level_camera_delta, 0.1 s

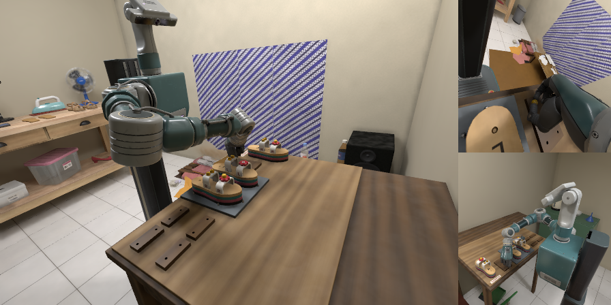R -18 372 757, 0 100 5, -19 -5 98, 2, tips 18 34 106, 18 58 108, 6 43 70, -10 40 62, -21 40 56. Base. Camera 390, -3 39 92, 100 9 0

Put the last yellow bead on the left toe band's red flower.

R500488499500500500499t500500499i500498499m500500499r500501498l500501499 B500500500
